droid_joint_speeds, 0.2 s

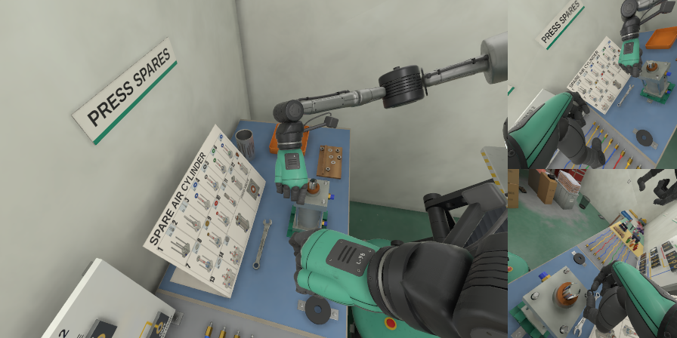R joints 64 3 -52 54 81 -83 -66, 513 73 194, -1 1 -100, -26 97 2, 3, tips 18 33 107, 18 58 108, 6 44 67, -10 41 60, -21 41 54. L joints 46 87 -30 117 91 -67 6, 439 322 362, 1 0 -100, -91 42 -1, 32, tips 16 -15 108, 16 -79 108, 6 -43 74, -10 -40 66, -21 -39 59. Torso joints 357. Base. Camera 475 452 729, 25 -63 -74, -96 -26 -10

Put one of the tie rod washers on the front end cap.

[0.01, -0.05, -0.01, -0.10, -0.01, 0.03, -0.06, 0.99, 0.000, 0.000, 0.000, 0.000, 0.000, 0.000, 0.000, 0.000, 0.000, 0.000, 0.000, 0.000, 0.000, 0.000, 0.000, 0.00, 0.00, 0.00, 0.00, 0.00, 0.00, 0.00, 0.67, 0.000, 0.000, 0.000, 0.000, 0.000, 0.000, 0.000, 0.000, 0.000, 0.000, 0.000, 0.000, 0.000, 0.000, 0.000, 0.000, 0.000, 0.000, 0.00]
